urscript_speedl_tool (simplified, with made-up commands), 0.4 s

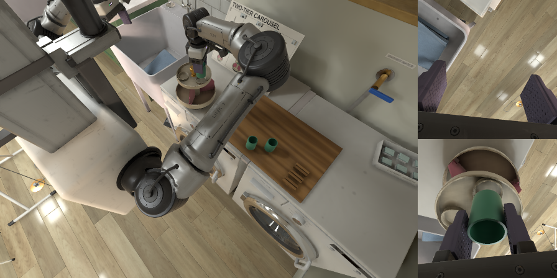R -46 537 625, 0 100 0, -27 0 -96, 41. L -369 451 750, 20 98 -7, -35 0 -94, 94. Base. Camera 770, -2 88 47, 100 2 0

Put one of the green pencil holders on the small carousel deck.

right: speedl(in_tool([-0.001, 0.001, 0.011, 0.00, 0.00, 0.01]), a=5)
right: rq_move(154)
left: speedl(in_tool([0.000, 0.000, 0.000, 0.00, 0.00, 0.00]), a=5)
left: rq_move(0)
set_base([0.000, 0.000, 0.000])
